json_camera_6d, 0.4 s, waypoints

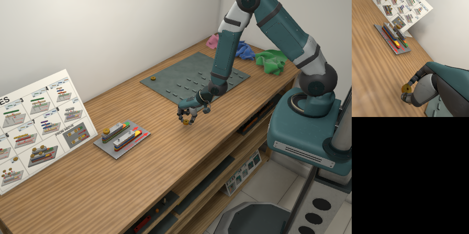R 44 17 1353, -3 77 64, -91 -29 30, 11, tips 15 28 124, 15 64 125, 7 44 64. Base. Camera 924, 3 -77 -64
{"arm": {"position": [0.044, 0.017, 1.353], "rotation": [-0.417, 0.573, -0.705, -0.908, -0.289, 0.302], "gripper": 0.011, "thumb": [0.015, 0.028, 0.124], "index": [0.015, 0.064, 0.125], "middle": [0.007, 0.044, 0.064]}, "base": [0.000, 0.000, 0.000]}

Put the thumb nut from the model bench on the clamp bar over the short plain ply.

{"arm": {"position": [-0.030, -0.008, 1.322], "rotation": [-0.350, 0.591, -0.727, -0.936, -0.249, 0.249], "gripper": 0.000, "thumb": [0.016, 0.041, 0.121], "index": [0.017, 0.052, 0.121], "middle": [0.006, 0.045, 0.063]}, "base": [0.000, 0.000, 0.000]}
